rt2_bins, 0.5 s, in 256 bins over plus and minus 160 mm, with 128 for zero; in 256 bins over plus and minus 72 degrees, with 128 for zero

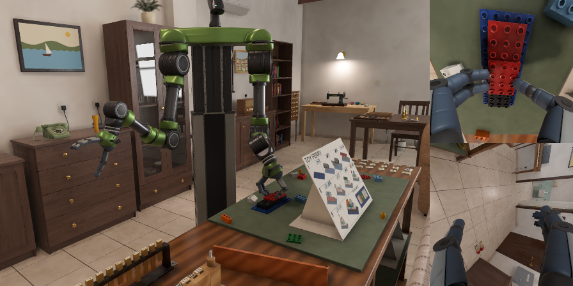R 467 -593 1055, 61 -60 -52, 36 -38 85, 126, tips 0 -75 146, 12 74 147, -12 74 147. L 494 142 847, 1 0 -100, 80 60 1, 35, tips 0 26 129, 12 -26 131, -12 -26 131. Base. Camera 1687 -310 1350, -96 17 -20, 18 98 -3

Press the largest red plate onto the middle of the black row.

0 128 128 128 128 128 128 0 128 128 128 128 128 128 128 128 128 128 128 120 128 128 128 214 128 128 128 128 128 128 128 128 128 128 128 128
